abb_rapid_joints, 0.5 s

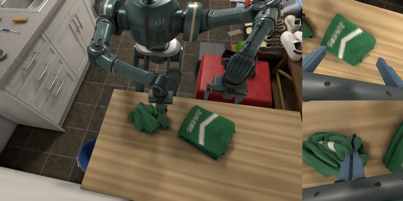R joints 99 -7 -101 72 -77 81 -107, 438 114 938, -1 1 -100, -6 100 1, 5. L joints -32 126 39 93 119 -90 24, 445 366 1093, 0 0 -100, 0 100 0, 110. Torso joints 366. Base. Camera 837 200 1738, -46 -16 -87, -19 98 -8
T_ROB_R: MoveAbsJ [99.2,-6.9,-101.2,71.5,-76.8,81.1,-107.1], vmax, fine, tool0;
T_ROB_R: g_MoveTo 4.7;
T_ROB_L: MoveAbsJ [-32.3,125.5,39.2,93.3,119.4,-89.5,24.4], vmax, fine, tool0;
T_ROB_L: g_MoveTo 110.0;
Set_torso [366.0];
Set_base [0.0,0.0,0.0];

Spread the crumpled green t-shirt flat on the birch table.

T_ROB_R: MoveAbsJ [103.7,-2.8,-98.9,76.6,-75.5,83.5,-103.9], vmax, fine, tool0;
T_ROB_R: g_MoveTo 6.6;
Set_base [-0.1,0.0,0.0];
